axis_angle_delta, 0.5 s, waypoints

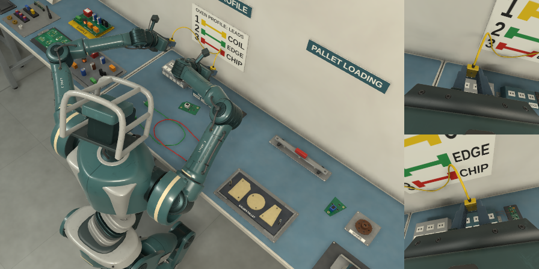R 606 13 1020, 79 -13 -60, -15 -99 1, 23. L 642 249 1026, 80 -11 -59, -14 -99 0, 23. Base. Camera -411 -613 2168, 51 33 -80, 57 -82 2

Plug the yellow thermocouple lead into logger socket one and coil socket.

right position: -0.4 0.2 -7.0; rotation: -0.11 -0.99 0.03 9.0; gripper: 0.0
left position: -0.9 0.1 -7.0; rotation: -0.15 -0.99 0.00 9.5; gripper: 0.0
base: 0.0 0.0 0.0
